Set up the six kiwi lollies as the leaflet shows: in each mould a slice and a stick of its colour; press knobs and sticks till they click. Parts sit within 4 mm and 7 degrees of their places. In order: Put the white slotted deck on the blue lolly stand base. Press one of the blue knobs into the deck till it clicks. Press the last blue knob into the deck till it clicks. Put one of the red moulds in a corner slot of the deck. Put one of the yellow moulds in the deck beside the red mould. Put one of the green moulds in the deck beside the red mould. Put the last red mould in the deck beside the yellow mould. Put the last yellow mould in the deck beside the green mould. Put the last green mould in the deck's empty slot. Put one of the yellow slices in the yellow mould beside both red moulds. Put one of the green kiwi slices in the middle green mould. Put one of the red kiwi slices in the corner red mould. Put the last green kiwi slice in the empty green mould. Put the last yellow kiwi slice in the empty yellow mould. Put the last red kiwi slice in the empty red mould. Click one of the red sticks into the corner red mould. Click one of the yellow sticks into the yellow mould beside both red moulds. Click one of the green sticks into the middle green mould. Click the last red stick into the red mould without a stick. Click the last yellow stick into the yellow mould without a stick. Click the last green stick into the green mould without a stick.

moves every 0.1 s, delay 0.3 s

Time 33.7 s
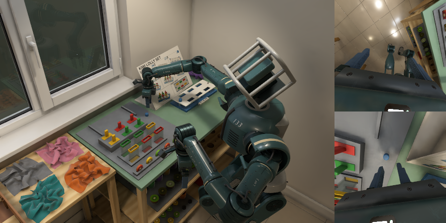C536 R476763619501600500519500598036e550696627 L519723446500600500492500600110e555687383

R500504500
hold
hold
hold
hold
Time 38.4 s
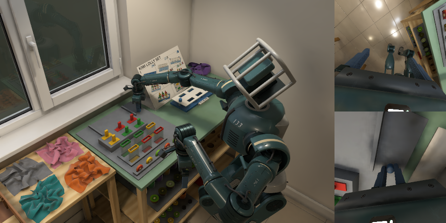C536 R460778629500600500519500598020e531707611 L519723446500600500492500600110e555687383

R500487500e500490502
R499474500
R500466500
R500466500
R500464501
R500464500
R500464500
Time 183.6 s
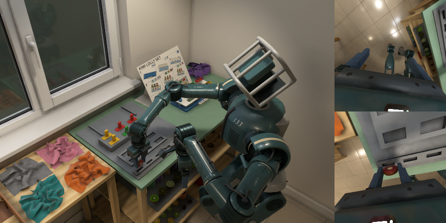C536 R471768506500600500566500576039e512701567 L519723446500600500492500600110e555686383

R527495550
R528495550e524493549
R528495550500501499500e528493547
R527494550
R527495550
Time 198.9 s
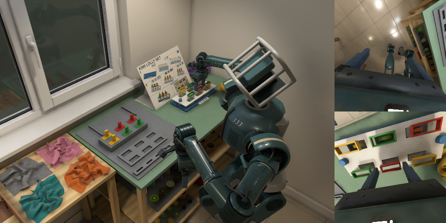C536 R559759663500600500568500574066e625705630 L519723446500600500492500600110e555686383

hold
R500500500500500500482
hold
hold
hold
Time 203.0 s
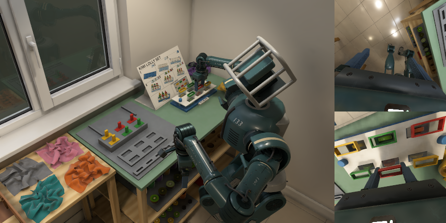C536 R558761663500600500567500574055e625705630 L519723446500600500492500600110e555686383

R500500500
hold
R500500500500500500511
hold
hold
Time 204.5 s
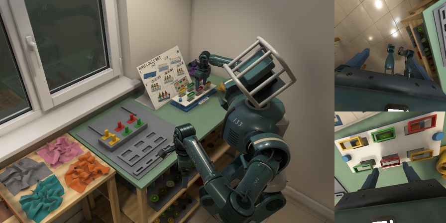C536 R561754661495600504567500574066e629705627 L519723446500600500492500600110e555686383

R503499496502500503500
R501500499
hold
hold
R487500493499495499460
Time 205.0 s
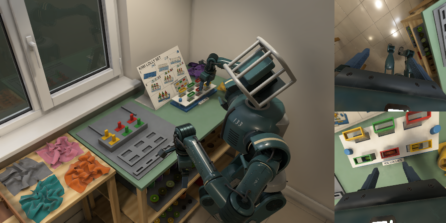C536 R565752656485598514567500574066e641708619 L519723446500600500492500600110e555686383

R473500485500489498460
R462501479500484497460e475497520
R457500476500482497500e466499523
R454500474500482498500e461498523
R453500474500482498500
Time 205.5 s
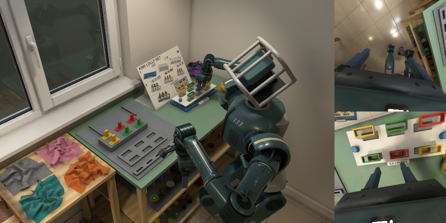C536 R557752652486598512559499581050e637707622 L519723446500600500492500600110e555686383

R453500474500481498500
R454500474500481498500
R454500474500481498500
R454500474500481498500
R454500474500482498500
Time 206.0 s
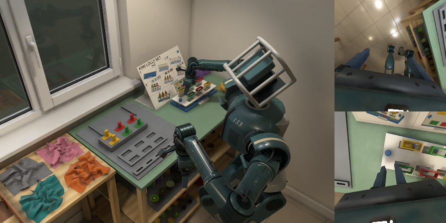C536 R532752638487599507528497596024e617704633 L519723446500600500492500600110e555686383

R454499475500482498500
R454499475500481497500
R454500474500481498500
R454500474500482498500
R454500475500482498500e448494487 Le500501500
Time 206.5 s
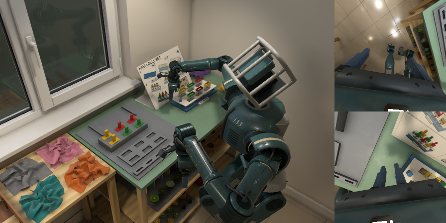C536 R508752624490599503494496600024e589700638 L519723446500600500492500600110e555686383

R454500475501481498500
R454499475501481499500
R455500474500481498500
R454500475500482498500
R454500475500482498500
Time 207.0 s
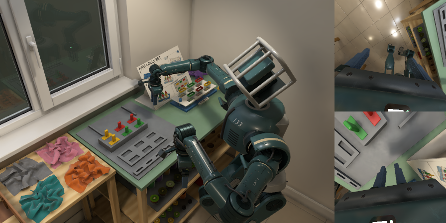C536 R483752611494600501459496591024e560697632 L519723446500600500492500600110e555686383

R456500475500482498500
R464500480501483498500
R473502485501486499500
R482507491500492500500
R489511495
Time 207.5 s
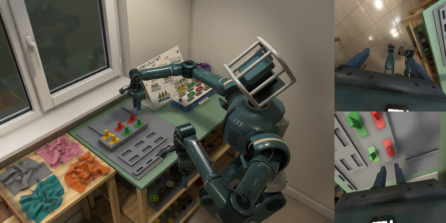C536 R459752597499600500431500573024e535697615 L519723446499600500492500600110e555686383

R495509498
hold
hold
hold
hold
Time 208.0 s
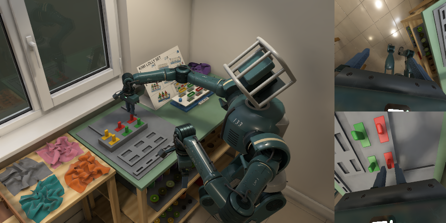C536 R452756594500600500424500565024e526698605 L519723446500600500492500600110e555686383

R501509499
R502519499
R502525499
R501524500
R500520500
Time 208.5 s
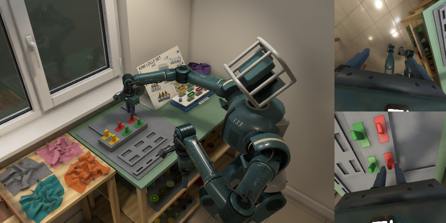C536 R452758593500600500424500565024e526699605 L519723446500600500492500600110e555686383

R500515500
R500508500
hold
hold
R500500500500500500476
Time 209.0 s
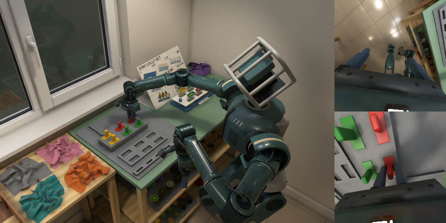C536 R453769593500600500424500565024e526704605 L519723446500600500492500600110e555686383

hold
hold
hold
hold
hold
hold
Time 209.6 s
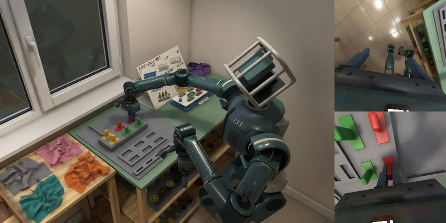C536 R453769593500600500424500565011e526704605 L519723446500600500492500600110e555686383

hold
R500490500
R500479500
R500473500
R500473500
R500479500
R500486500
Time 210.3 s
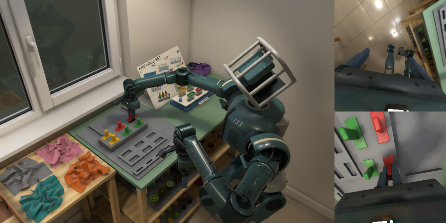C536 R453763593500600500424500565011e526702605 L519723446500600500492500600110e555686383

R500493500
hold
hold
hold
R503501503 B501500501
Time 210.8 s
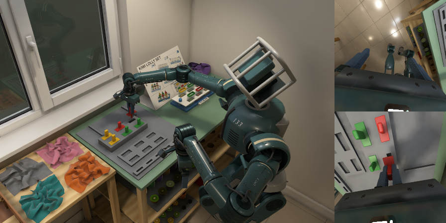C536 R453755593500600500424500565011e527698606 L519723446500600500492500600110e555686383

R508500508500501500500e508497510 B503501505
R513500515500503500500e512496516 B506502511
R516500518500503500500 B508503515
R517500519500503500500 B509504516
R515500517 B508503513
R510499511500502499500 B505502509
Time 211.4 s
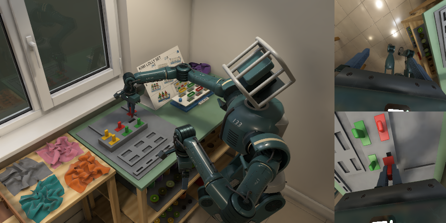C536 R453755594500600500424500566011e527697608 L519722444499600500490500599110e556686382

R505500506
R506500507500501500500 B502501504
R512500512500502500500 B505501508
R516500517500503500500 B508502514
R517500518500503500500 B509503516
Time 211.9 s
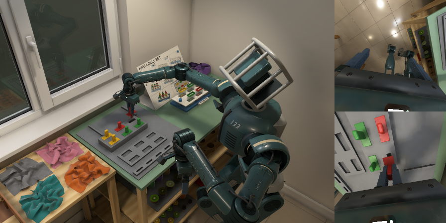C536 R453755593500600500424500565011e525697610 L518723439500600500486500599110e558686378

R516499517500502500500 B508503515
R512499513500502500500 B506502511
R506500508
R505501506 B502500503
R510500510500502500500 B504501507
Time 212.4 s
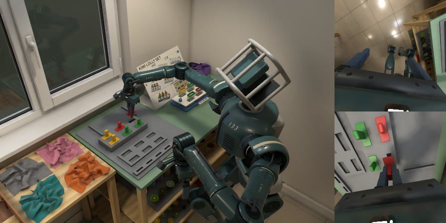C536 R453755593500600500424500565011e525697613 L518723433500600500481500598110e560686375

R515500515500503500500 B507502512
R517500517500503499500 B509502515
R517500518500502499500 B509502515
R514500515500502500500 B507502513
R508500508 B504501507
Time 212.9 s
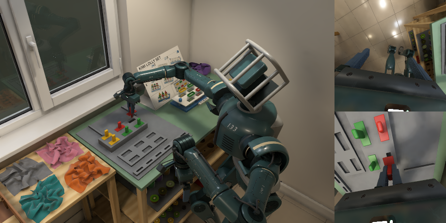C536 R453755594500600500424500566011e525698614 L518723430500600500478500598110e562686373

hold
R501500501
hold
hold
hold
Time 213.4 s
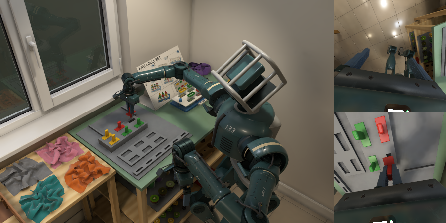C536 R452755593500600500424500565011e524698615 L517723427500600500476500597110e563686370

hold
R511497510
R523494521
R532493530
R537494534
R539494536
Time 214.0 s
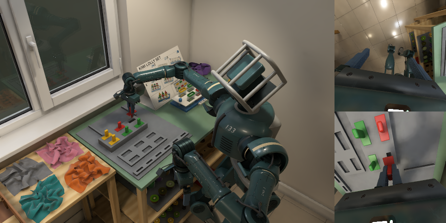C536 R454755595500600500424500565011e526698616 L517723427500600500476500597110e563686370

R539493537500501500500
R539493536
R540494536
R540494536e540507504
R540494537
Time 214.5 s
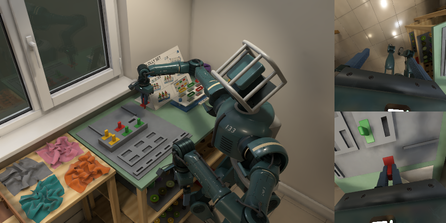C536 R474751613499600500424499565011e547699626 L517723427500600500476500597110e563686370

R539494536500501499500
R539494536
R539494537
R539494537e532503496
R539495536e529505495
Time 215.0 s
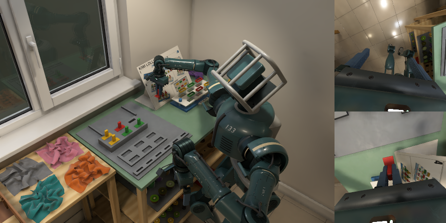C536 R495748632499600500425500566011e569702629 L517723427500600500476500597110e563686370

R539496536e526498495
R539497537e524489495
R539496537501501500500e523491494
R540497536e518496495
R540498536e515499495
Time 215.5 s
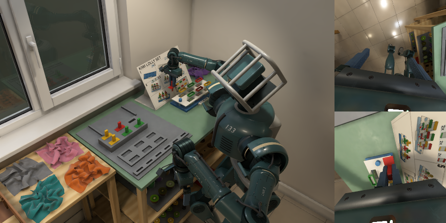C536 R516745652500600500425500566011e585703627 L517723427500600500476500597110e563686370

R540498537e510497497
R539498537e506498498
R539498537e503497499
R539498536500501500500e499497501
R537499534
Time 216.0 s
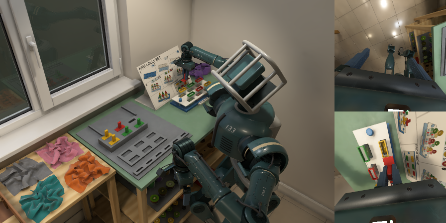C536 R537744671500600500426500567011e594700624 L517723427499600500476500597110e563686370

R532501530
R521505520
R510510510
R503508504
hold
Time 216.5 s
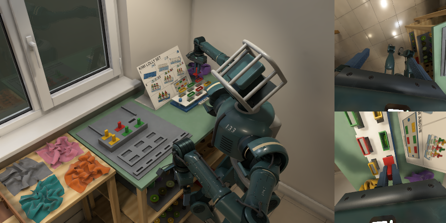C536 R557743689499600499426500568011e593698625 L517723427500600500476500597110e563686370

hold
hold
hold
R500506499501501500500
R501512497
R501515498
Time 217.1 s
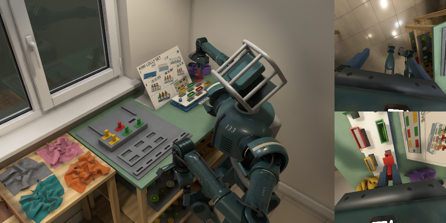C536 R560746692500600500426500567011e592699625 L517723427500600500476500597110e563686370

R500515499
R500515500
R500515500
R500515500
R500515501e500509499
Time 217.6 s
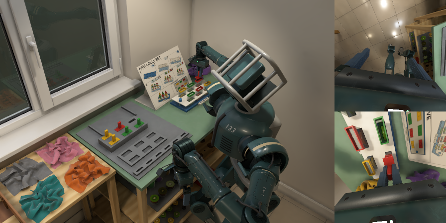C536 R560752691500600501427499568011e594701624 L517723427500600500476500597110e563686370

R500511501
hold
hold
R500503501
R500501501500500499513
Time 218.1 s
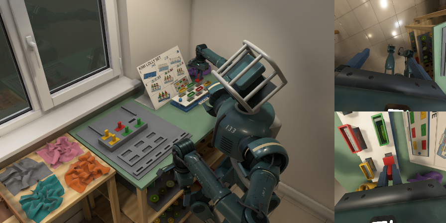C536 R560756691499600501427499568011e594704624 L517723426500600500476500597110e563686370

hold
R500500500500500500500
R500499500
hold
hold
R500485500
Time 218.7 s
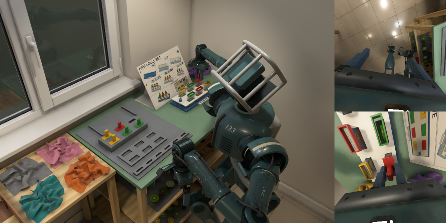C536 R560756691500600500427500568024e593704624 L517723427500600500476500597110e563686370

R500469499
R499460499
R497461497e498485500
R488473487e503493499
R479486476
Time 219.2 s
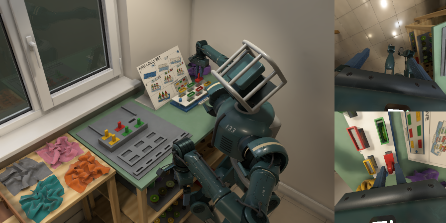C536 R560748691500600500427500568024e594700624 L517723427500600500476500597110e563686370

R470496467
R465502460e509497497
R462505457e507495497
R462505456e501500500
R462505456499499500500
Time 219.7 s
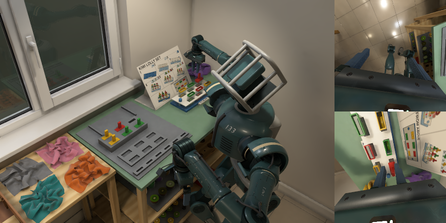C536 R550738680500600501427499568024e596697623 L517723427500600500476500597110e563686370

R462506457
R462506457
R461505457
R461505457e480505507
R462505457
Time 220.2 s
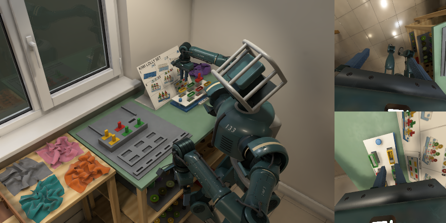C536 R530740657501600501426500567024e596696623 L517723427500600500476500597110e563686370

R462504457
R462504457499499501500
R463505457
R463505458e463505505
R462505458
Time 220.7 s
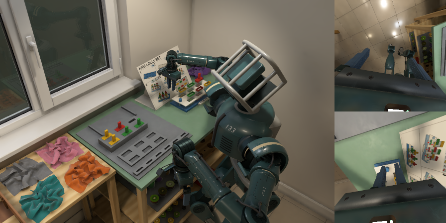C536 R510743634500600501426500567024e585696627 L517723427500600500476500597110e563686370

R462504457
R463505457
R463505457
R462505457
R462504457499499500500
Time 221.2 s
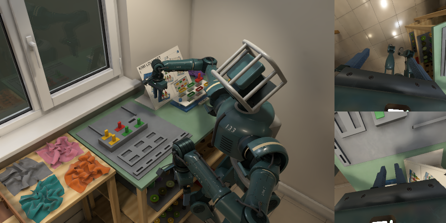C536 R489745611500600501426499567024e564697629 L517723427500600500476500597110e563686370

R462504457
R463505458
R463505458
R463505457e454502473
R462504457e455499468
